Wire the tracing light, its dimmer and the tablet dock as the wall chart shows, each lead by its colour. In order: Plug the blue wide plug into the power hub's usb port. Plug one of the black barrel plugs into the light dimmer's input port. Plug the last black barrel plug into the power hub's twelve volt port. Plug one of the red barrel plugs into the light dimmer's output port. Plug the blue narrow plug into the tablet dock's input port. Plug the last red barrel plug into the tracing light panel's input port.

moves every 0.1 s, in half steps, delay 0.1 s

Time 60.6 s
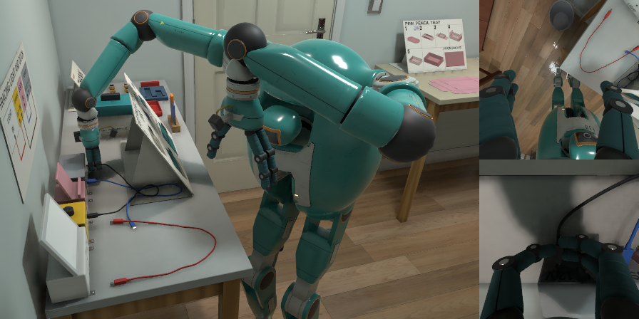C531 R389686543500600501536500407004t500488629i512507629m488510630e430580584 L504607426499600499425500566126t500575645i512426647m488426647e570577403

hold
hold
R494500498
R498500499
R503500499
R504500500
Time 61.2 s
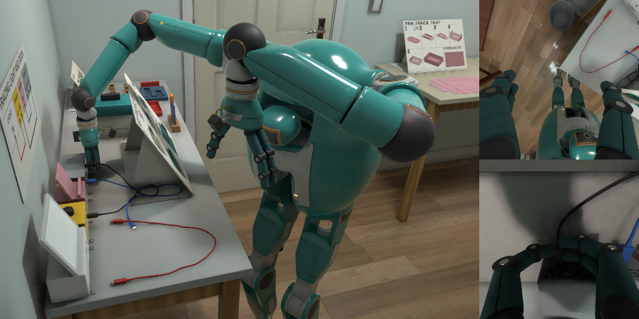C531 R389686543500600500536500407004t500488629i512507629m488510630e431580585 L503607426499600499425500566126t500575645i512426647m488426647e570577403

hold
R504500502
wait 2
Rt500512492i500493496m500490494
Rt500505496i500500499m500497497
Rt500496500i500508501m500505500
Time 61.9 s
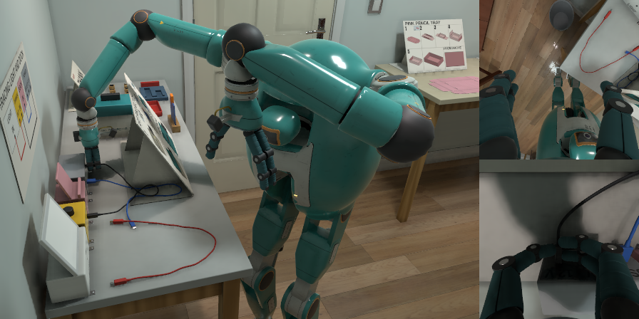C531 R389686543500600500536500407004t500488629i512507629m488510630e431580585 L503608426499600500425500566126t500575645i512426647m488426647e570577403

Rt500493500i500511501m500508500
Rt500492501i500511502m500508501
Ri500506502
R500500500t500498500i500502500m500502500
hold
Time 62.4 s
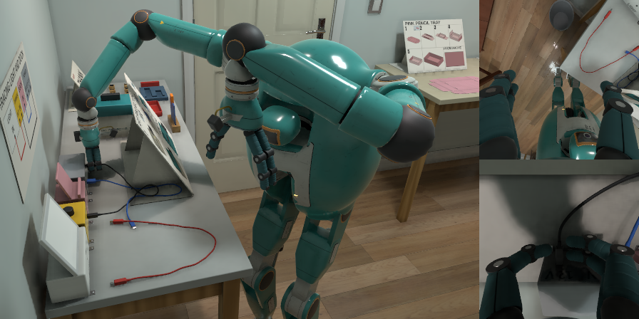C531 R390686543500600500537500407021t500480629i512518630m488518630e431580585 L503607426499600499425500566126t500575645i512426647m488426647e570577403

Rt500501500
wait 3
R502494501
R506482502
R512466503
R519452506
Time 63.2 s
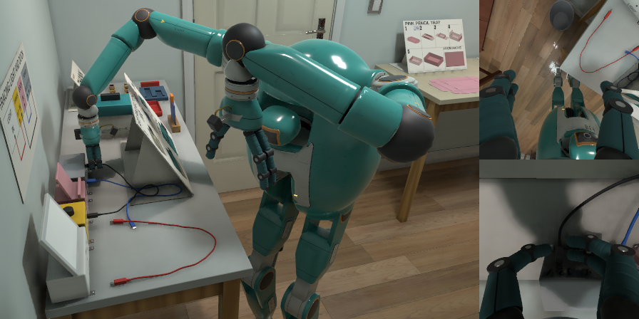C531 R391682544500600500536500407020t500481629i512518630m488518630e432578588 L503608426499600499425500566126t500575645i512426647m488426647e570577403

R527452492
R539460465
R542478437500504500500e493486480
R540496417500510500500e481494453
R536506405501512498500
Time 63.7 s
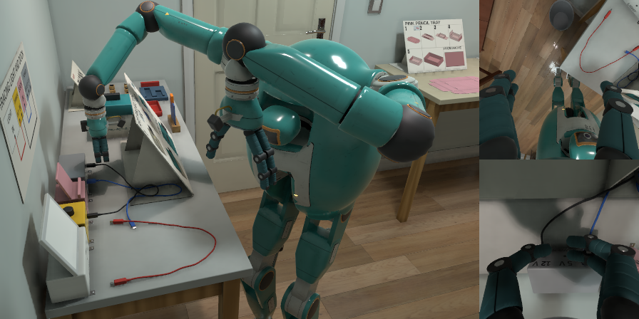C531 R402674529500600500532500405020t500481629i512518630m488518630e433574586 L503608426500600500425500566126t500575645i512426647m488426647e570577403

R535510404501514498500
R536506405500516500500
R540504406500516500500
R544502408500516500500
R547498411500516500500e492498427
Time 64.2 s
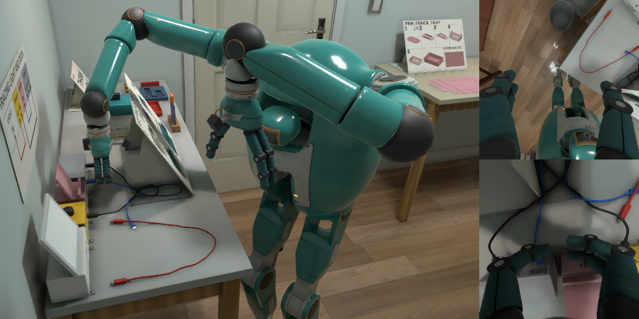C531 R411675505500600501519501402020t500481629i512518630m488518630e427576567 L503607426499600499425500566126t500575645i512426647m488426647e570577403

R550494413498516499500e497494425
R551492417498514499500
R547500426500510500500
R539508439500508500500
R528516455
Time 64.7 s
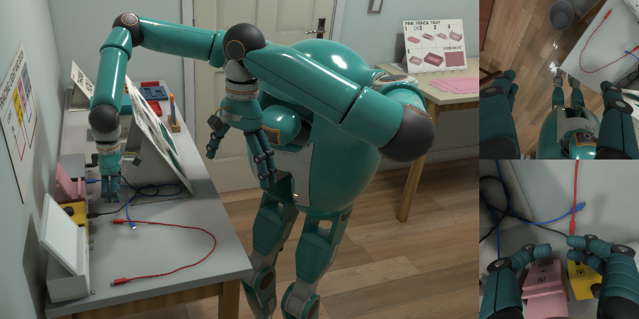C531 R424675484500600500507500400020t500481629i512518630m488518630e426577548 L503608426500600500425500566126t500575645i512426647m488426647e570577403

R514522478500502500500
R505522493
R501514498
hold
hold
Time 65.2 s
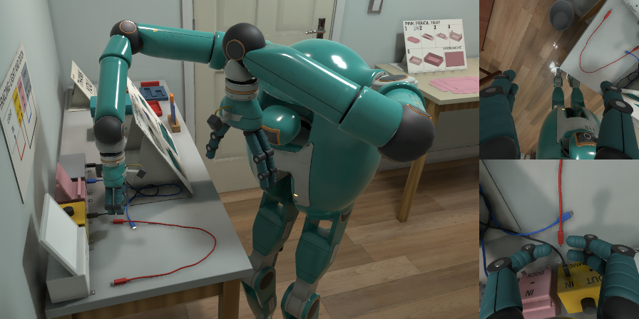C531 R426679481500600500506500400020t500481629i512518630m488518630e426580544 L503607426499600499425500566126t500575645i512426647m488426647e570577403

R500500500
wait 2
R500512500t500499500i500501500m500501500
R498524499
R498534499e499516487
R498540499498498499500e500518485
R498542499
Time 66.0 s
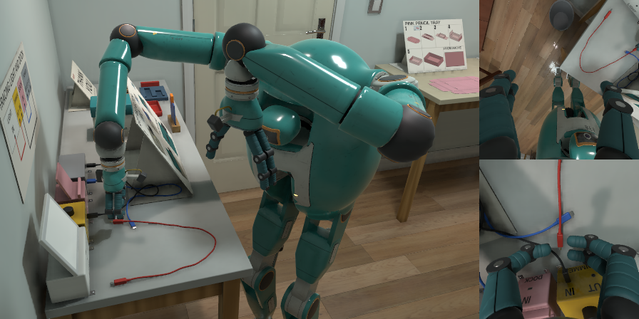C531 R425686481500600500507500400022t500480630i512519630m488519630e426583541 L503608426499600500425500566126t500575645i512426647m488426647e570577403

R498536499t500505500i500496500m500496500
R500528500m500495500
R500518500t500505500i500496500
R501510498t500503500i500496500m500495500
Rt500503500i500496500m500495500
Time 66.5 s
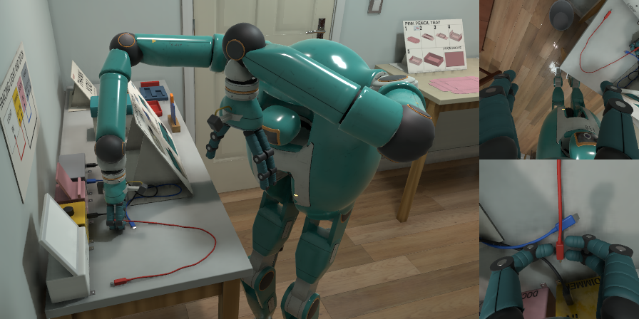C531 R425693480501600500507500400013t500485629i512515630m488515630e426587539 L503607426499600499425500566126t500575645i512426647m488426647e570577403

Ri500496500m500495500
Rt500503500i500496500m500495500
Rt500499500i500498500m500499500
Rt500504497i500496498m500496498
Rt500510494i500492496m500492495
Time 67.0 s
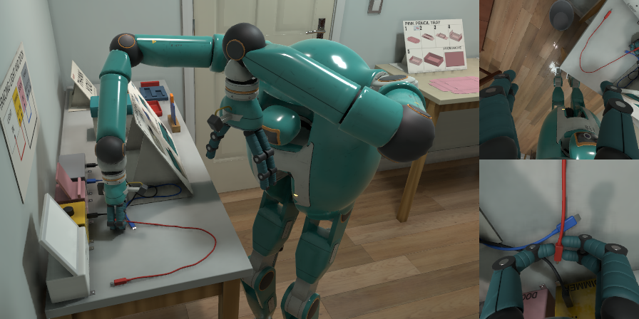C531 R425693480500600499507499400008t500486630i512511631m488510631e426587539 L503608426499600499425500566126t500575645i512426647m488426647e570577403

Rt500514491i500489494m500489493
hold
Rm500489494
Rt500512493
hold
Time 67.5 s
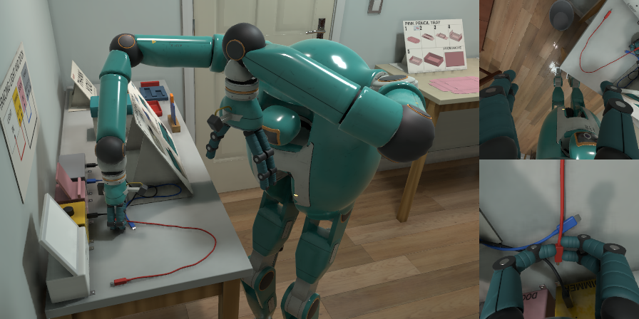C531 R425693480500600499507499400004t500489628i512510630m488510630e426587539 L503607426499600499425500566126t500575645i512426647m488426647e570577403

hold
hold
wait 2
R500490500
R500478500500498500500
R500466496500492500500
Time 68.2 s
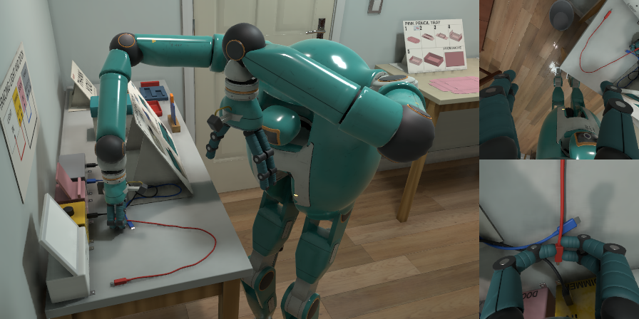C531 R425690480500600499509499400004t500489628i512510630m488510630e426586540 L503607426499600499425500566126t500575645i512426647m488426647e570577403

R499458493502484501500
R495460481502476501500
R493470465500470500500
R490490457500470500500
R484504456502474501500e508512460
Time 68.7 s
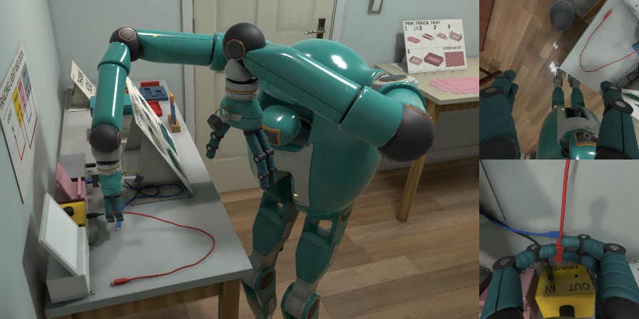C531 R423682473500600500530500405004t500489628i512510630m488510630e427584537 L503607426499600499425500566126t500575645i512426647m488426647e570577403

R483512469500484500500e507514468
R485512485
R489508495
R494506498
hold
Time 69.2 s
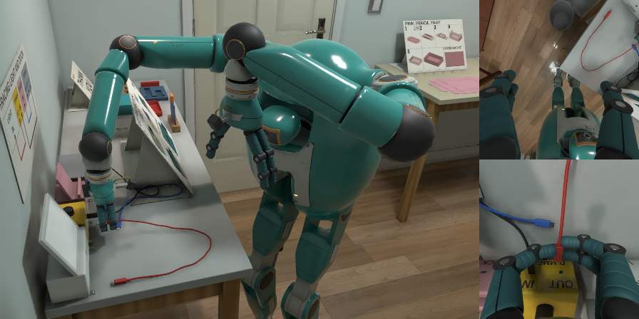C531 R420685469500600500537500407004t500489628i512510630m488510630e428587532 L503607426499600499425500566126t500575645i512426647m488426647e570577403

R498500499
hold
hold
R494500498500496500500
R488500493500490500500
R486500492500492500500
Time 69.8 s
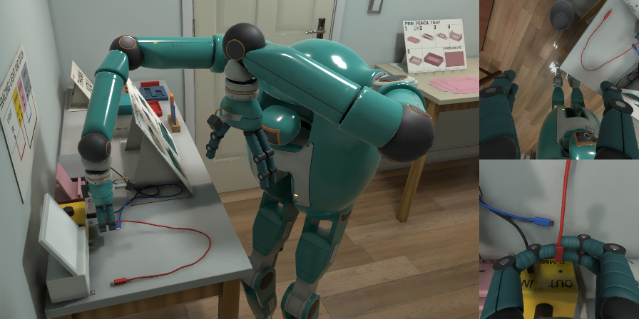C531 R419685468500600500539500408004t500489628i512510630m488510630e428587532 L503607426499600499425500566126t500575645i512426647m488426647e570577403

R487502494500494500500
R489504495
R491504496
R491502496
R491500496
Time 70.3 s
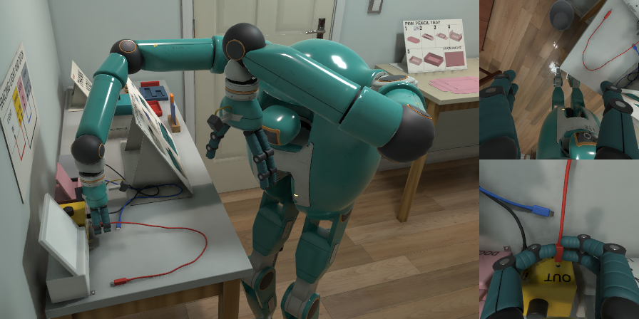C531 R416686467500600500543500410004t500489628i512510630m488510630e428589531 L503607426499600499425500566126t500575645i512426647m488426647e570577403

R490500498
R490498498
R488498497
R486500496
R485500496
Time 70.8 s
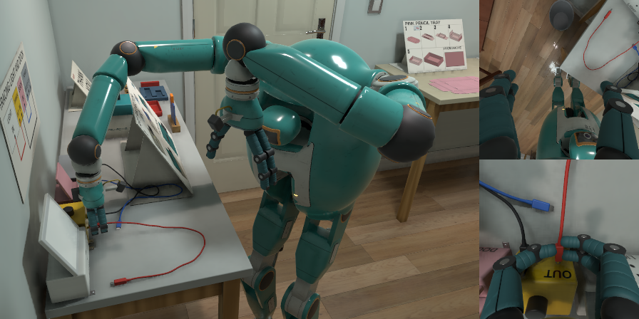C531 R414686466500600500543500410004t500489628i512510630m488510630e429590530 L504607426499600499425500566126t500575645i512426647m488426647e570577403

R485500496
R485500496
hold
hold
hold
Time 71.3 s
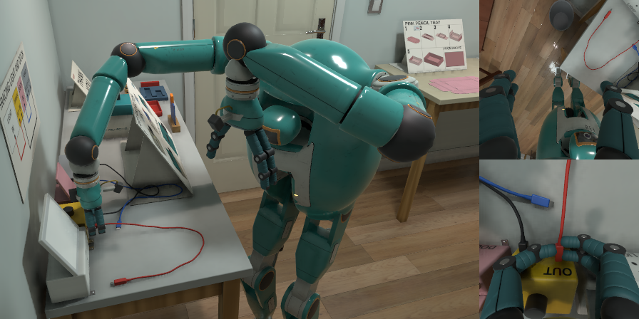C531 R413686466500600500543500410004t500489628i512510630m488510630e429591530 L504607426499600499425500566126t500575645i512426647m488426647e570577403

R496498500
R500498500
R502498501
R504498502
hold
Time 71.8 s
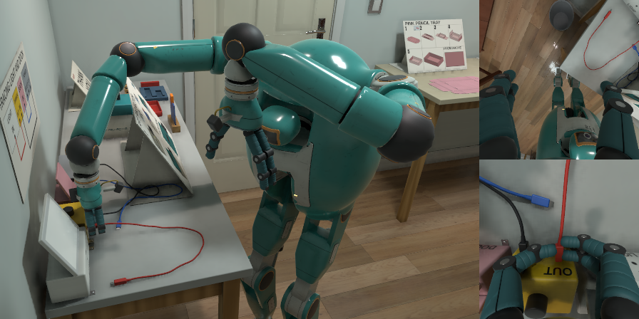C531 R413686466500600500542500409004t500489628i512510630m488510631e428590530 L503608426499600500425500566126t500575645i512426647m488426647e570577403

hold
R500500500
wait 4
Rt500506496i500496497m500494496
Rt500498500i500503500m500502499
Rt500494501i500507501m500506500
Rt500493501i500507501m500507500
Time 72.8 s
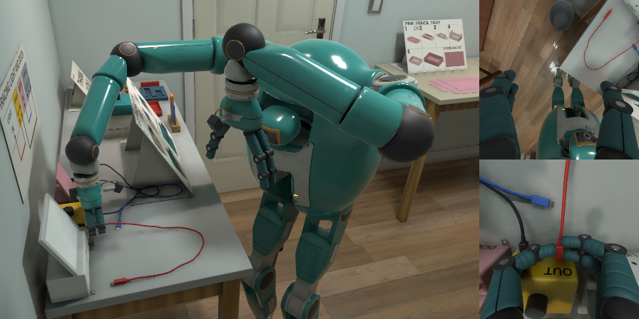C531 R413686466500600500542500409008t500487628i512512630m488512630e429591530 L503608426499600500425500566126t500575645i512426647m488426647e570577403

Rt500494501m500506500
Rt500496501i500502500m500503500
Rm500501500
Rm500499500
Rt500498501
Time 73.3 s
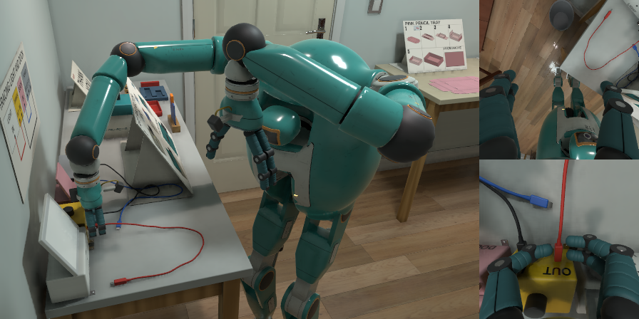C531 R413686466500600500543500409017t500482629i512517631m488517630e429590530 L503608426499600500425500566126t500575645i512426647m488426647e570577403

hold
hold
R501496503
R505484504
R512468507t500498501
R521454511t500500501
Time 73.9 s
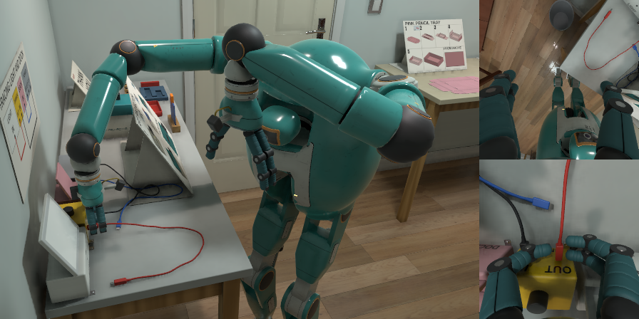C531 R415682467500600500542500409019t500481630i512517631m488516630e428588532 L503608426499600500425500566126t500575645i512426647m488426647e570577403

R523458517500492500500t500497500i500504500m500504500
R518478519500470500500t500498499
R513496516501452498500t500498499i500503500
R509502515501444498500e498496510
R508502512500444500500
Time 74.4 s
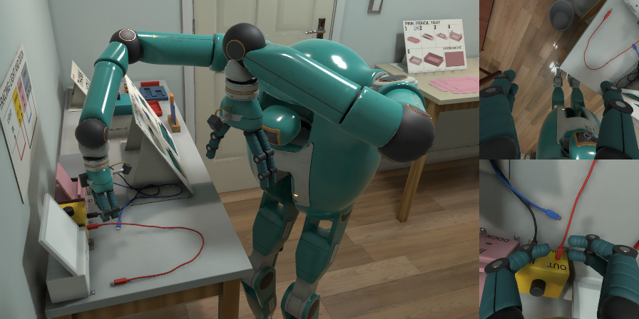C531 R419677471500600500572500431025t500478629i512520631m488520630e427583537 L503607426499600500425500566126t500575645i512426647m488426647e570577403

R507502509500444500500
R507504509500442500500
R504502511500442500500
R504502511500444500500e499498508
R507502509500444500500e499496506
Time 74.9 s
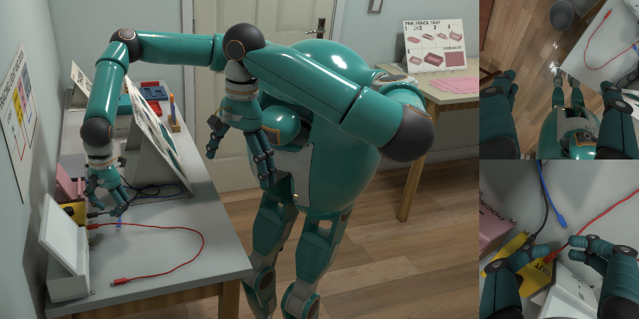C531 R421677474500600500598500478025t500478629i512520631m488520630e426584540 L503607426499600499425500566126t500575645i512426647m488426647e570577403

R507502509500444500500e499500508
R507504509500442500500e498502510
R504504511500442500500e498502510
R506504511500444500500e497502512
R509504515500450500500e496500514
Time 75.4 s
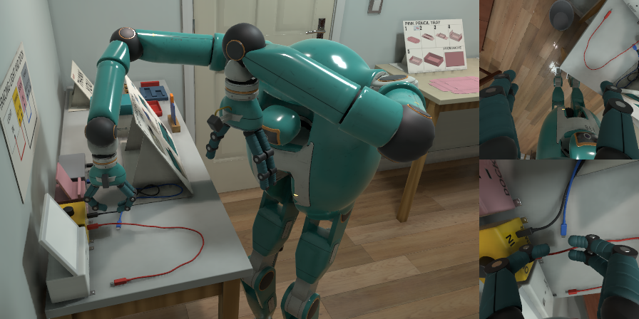C531 R423678477500600500595500531025t500478629i512520631m488520630e426584543 L503608426499600500425500566126t500575645i512426647m488426647e570577403

R512506518500466500500
R510504517500484500500
R506502511500494500500
R502502505500496500500
R501502503
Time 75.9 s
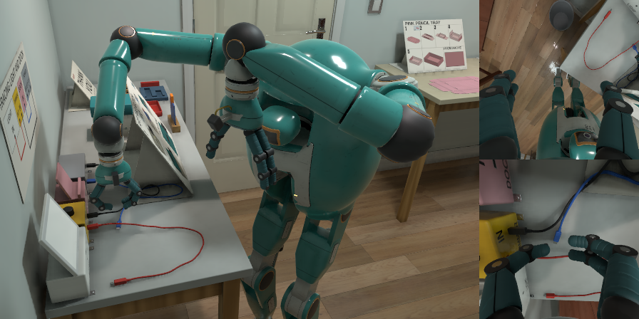C531 R425679480500600500590500543025t500478629i512520631m488520630e425584546 L503607426499600499425500566126t500575645i512426647m488426647e570577403

hold
hold
hold
Re505486489
R501500498e509470480
Re511462474
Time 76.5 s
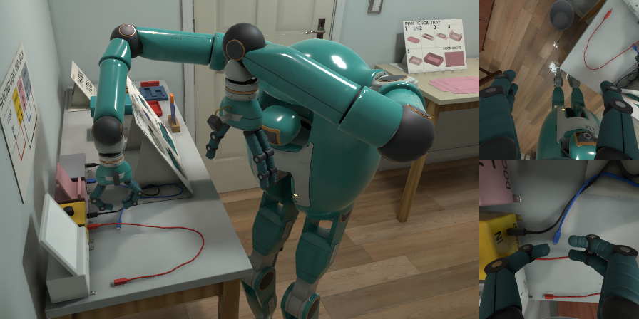C531 R425679480499600500590501544025t500478629i512520631m488520630e426580544 L503607426499600499425500566126t500575645i512426647m488426647e570577403

R502502501e512464472
Re514464473
Re514464471
Re516466468
R500502500e519468467
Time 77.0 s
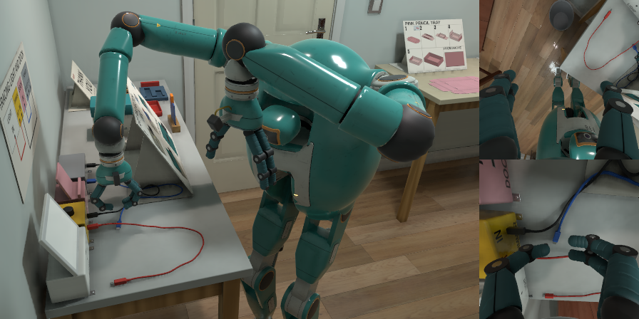C531 R425679480500600500590500544025t500478629i512520631m488520630e430571536 L503608426500600500425500566126t500575645i512426647m488426647e570577403

Re516472472
hold
hold
hold
hold
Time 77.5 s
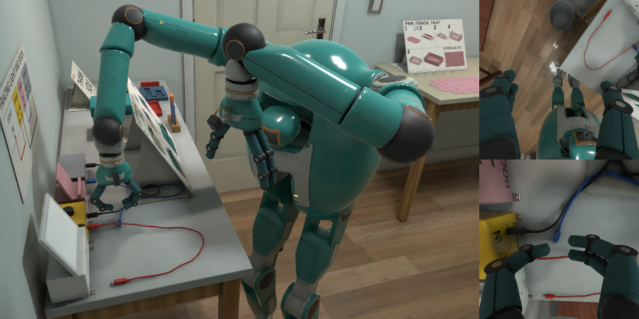C531 R425679480499600500590501544025t500478629i512520631m488520630e432567533 L503607426499600499425500566126t500575645i512426647m488426647e570577402

hold
R501510498
R499522497501500498500
R497534497e489538500
R497542497e488546503
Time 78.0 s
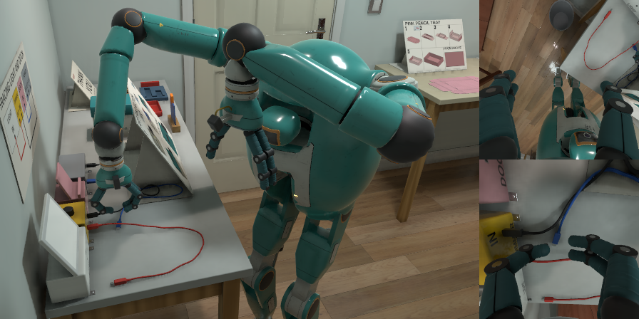C531 R425685479500600501590499544025t500478629i512520631m488520630e431572532 L503607426499600499425500566126t500575645i512426647m488426647e570577403

R496542498e489546504
R498536499e489540504
R498528499e491532505
R500520500e494522504
R499506497
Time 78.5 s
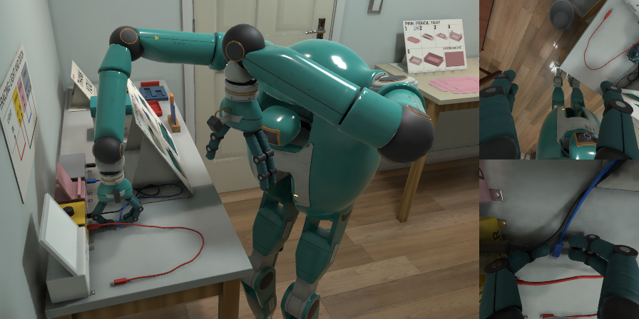C531 R424693479500600500590500544025t500478629i512520631m488520630e428581533 L503607426499600499425500566126t500575645i512426647m488426647e570577403

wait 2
R500500500
hold
R500502500
hold
R500504500
Rt500506500i500496500m500496500
Ri500495500m500495500
hold
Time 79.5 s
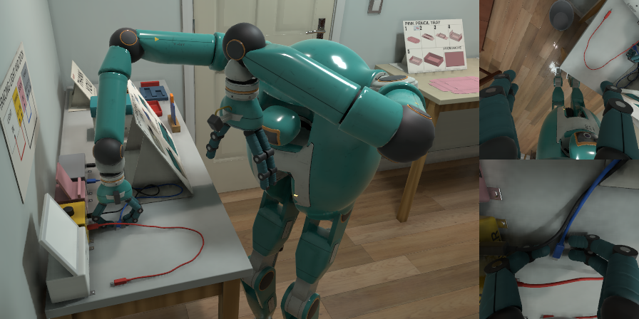C531 R424693479500600500590500544018t500482629i512518630m488518630e428582533 L503608426499600499425500566126t500575645i512426647m488426647e570577403

Rt500503500i500495500m500495500
Rt500502501i500496501m500496501
Ri500496501m500496501
Rt500502501i500496501m500496501
Rt500503500i500495500m500495500
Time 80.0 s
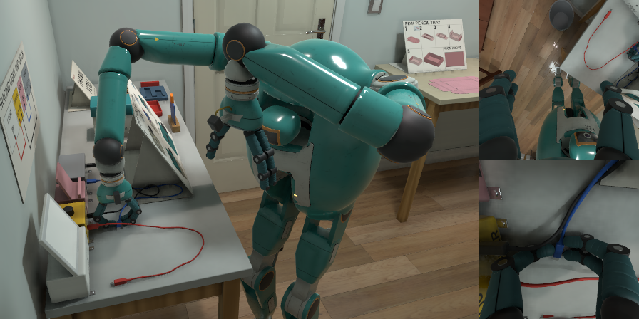C531 R424693479500600500590500544010t500485629i512513631m488513631e428582533 L503608426499600499425500566126t500575645i512426647m488426647e570577403

R499502502t500499500i500501500m500495500
Rt500500499i500499500m500499500
Rt500505497i500495497m500496497
Rt500511494i500490495m500492495
Rt500514491i500488493m500489493
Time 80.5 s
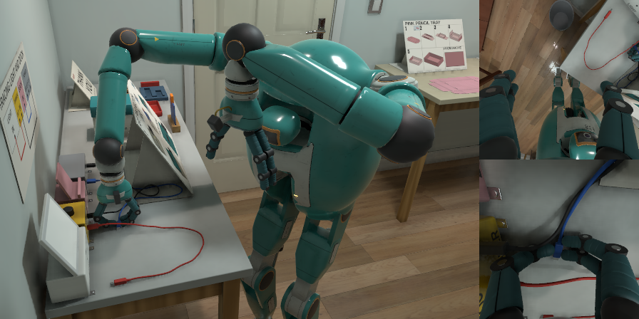C531 R424693479500600500590500544007t500486629i512511630m488509630e428582533 L503608426499600500425500566126t500575645i512426647m488426647e570577403

Rt500513492i500489494
Rm500489494
hold
R500500500t500508496i500494496m500493496
R500498500t500500499i500501499m500501499
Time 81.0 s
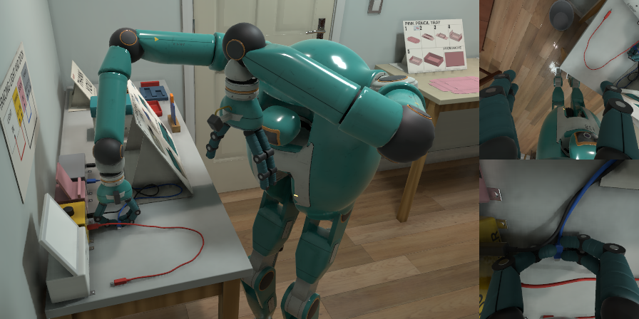C531 R424693479500600500590500544004t500488628i512510630m488509630e428582533 L503607426499600499425500566126t500575645i512426647m488426647e570577403

R498498504497502507500t500495502i500507501m500507501e498496510
R499496506493502512500t500494502i500507501m500507501e497496518
R500498504494500508500t500494502i500507501m500507501
R500502500498500504500t500497501i500503500m500503500
R502506501t500499500
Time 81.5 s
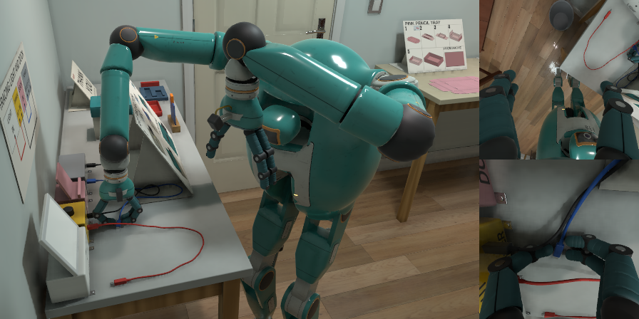C531 R424693480494600497590507543018t500482630i512517630m488517631e428581535 L503608426499600500425500566126t500575645i512426647m488426647e570577403

hold
hold
Rt500505500i500496500m500496500
Rt500506500i500495500m500495500
hold
Rt500504500i500495500m500495500
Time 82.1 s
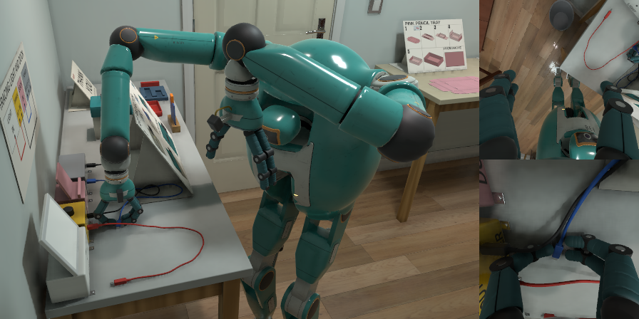C531 R424693480494600497590507543011t500486630i512514630m488514630e428581535 L503607426499600499425500566126t500575645i512426647m488426647e570577403

Rt500498500i500500501m500495500
Rt500499500m500499500
Rt500505497i500496498m500496498
Rt500511493i500491495m500493495
Rt500515491i500488494m500490494
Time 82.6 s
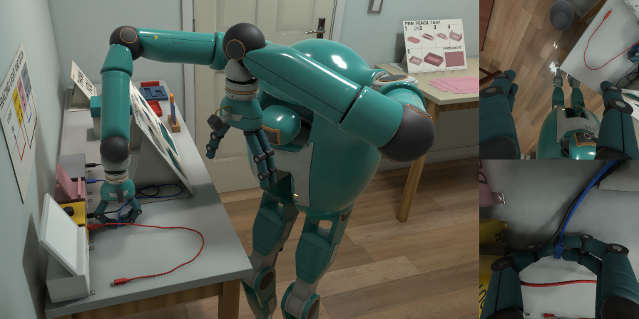C531 R424693480494600497590507543007t500487629i512512630m488511630e428581535 L503607426499600499425500566126t500575645i512426647m488426647e570577403

Rm500489494
Rt500512493
hold
hold
R502498494500508500500
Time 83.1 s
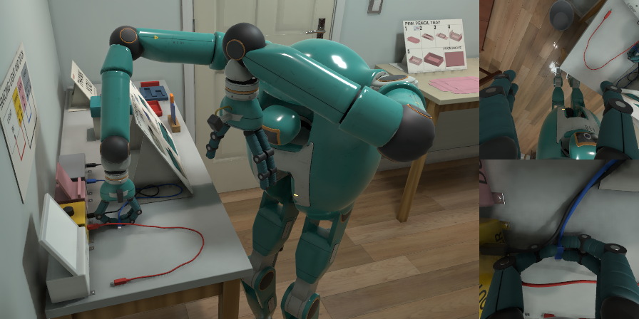C531 R424693480494600497590507543004t500489628i512511630m488511630e428581535 L503607426499600499425500566126t500575645i512426647m488426647e570577403

R504496491500518500500
R507498488500524500500
R507500490500526500500
R506500492500520500500t500507496i500494497m500493496
R502502494500512500500t500498500i500502499m500502499
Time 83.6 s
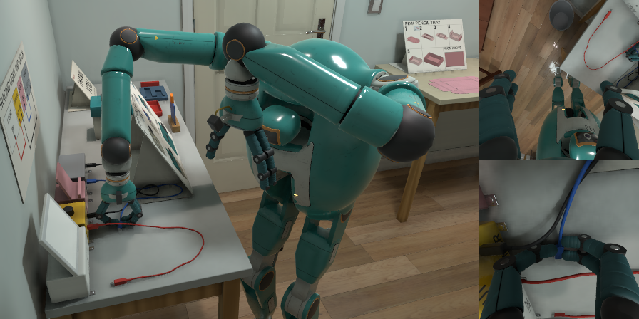C531 R426692478494600498596507526004t500489628i512510630m488511630e429581533 L503607426499600499425500566126t500575645i512426647m488426647e570577403

R501502498500506500500t500492501i500508500m500508500
Rt500491501i500509500m500508500
R499500502t500491502i500508501m500508500
Rt500496501i500504501m500503501
Rt500499500i500501500m500501500
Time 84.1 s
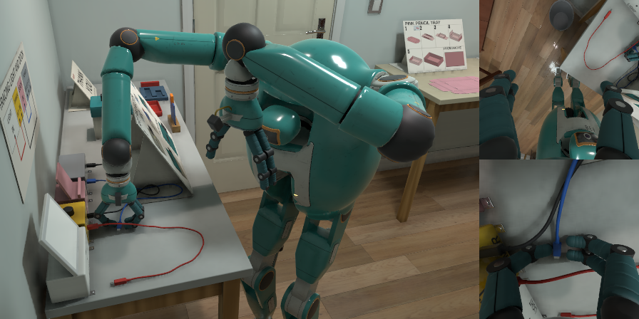C531 R426693477494600498597507522022t500480630i512519630m488519630e429581532 L503607426499600499425500566126t500575645i512426647m488426647e570577403

hold
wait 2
R498500504t500501500
R498500506t500503499i500498499m500498499
R498500506t500506498i500496499m500496499
R498502504t500501500i500498500m500498500
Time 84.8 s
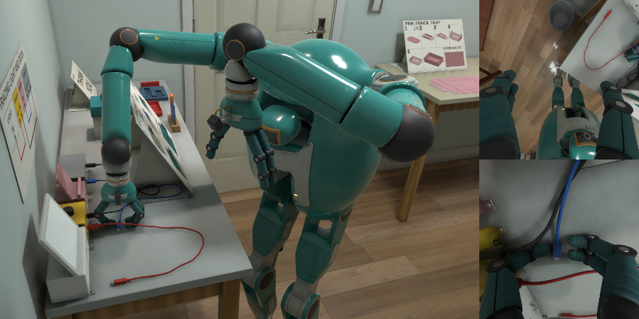C531 R425692478494600498597507522021t500481629i512519630m488519630e429581533 L503607426499600499425500566126t500575645i512426647m488426647e570577403

R498502504t500502500i500499500m500498500
Rt500504499i500497499m500496499
Rt500508496i500493497m500493497
Rt500512493i500490495m500490495
Rt500510495i500491496m500491496
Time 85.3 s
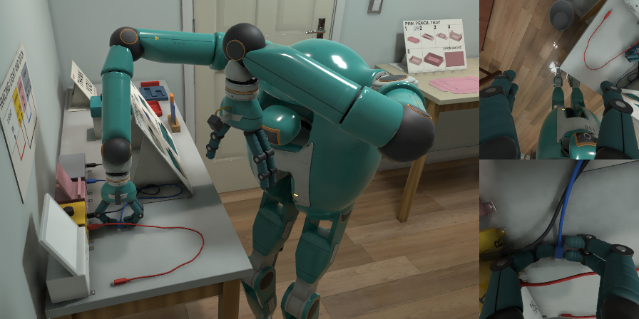C531 R425693478493600498597507522007t500488626i512512628m488513628e428581533 L503608426499600500425500566126t500575645i512426647m488426647e570577403

Rt500509496i500492498
Ri500493498m500491497
Rt500510495i500493497m500490496
Ri500493497m500490496
Rt500511494i500492496m500489495
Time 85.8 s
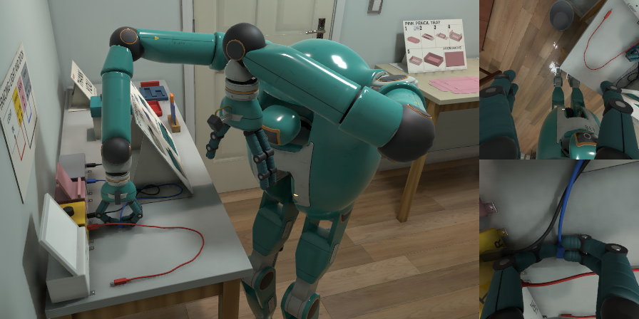C531 R425692479493600498597507522006t500489627i512510629m488513629e428581533 L503607426499600499425500566126t500575645i512426647m488426647e570577403

hold
Ri500491496
Rt500511493m500488495
hold
hold
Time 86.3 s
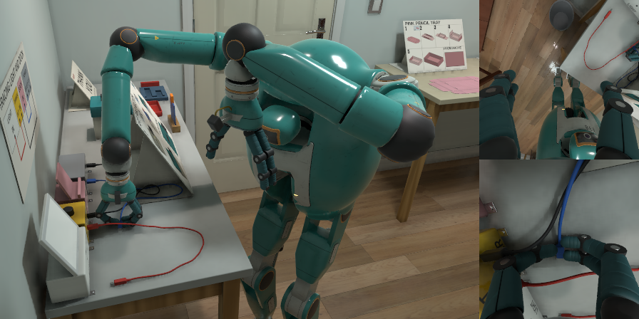C531 R425692479494600498597507522005t500489628i512510629m488513630e428581533 L503608426499600499425500566126t500575645i512426647m488426647e570577403

R500490500
R500476500
R501458498t500511494
R500444500500504500500t500509496i500494497m500491496
R495438507500518500500e503458523
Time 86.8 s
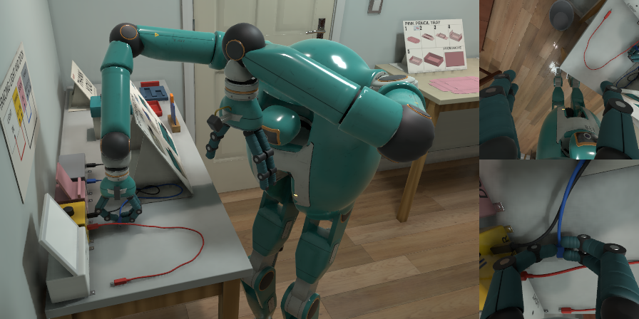C531 R425684479493600498598507521005t500489628i512510630m488512631e428576537 L503607426499600499425500566126t500575645i512426647m488426647e570577403

R490444513498536499500t500509495e503460528
R485462524497548497500e500472530
R480482531497556497500
R478496530498558499500
R478500530497558501500e492508534
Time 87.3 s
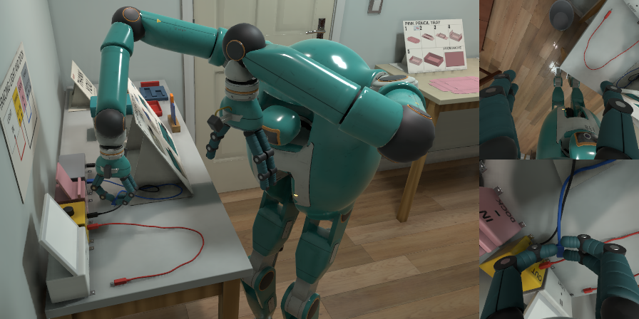C531 R421675484494600498598505481005t500489629i512510630m488513631e428570545 L503608426500600500425500566126t500575645i512426647m488426647e570577403

R481502529497556501500e492512534
R481504529498556499500e496506524
R480502526496558500500e499498523
R480504531497558501500
R478506532497558501500e496512531
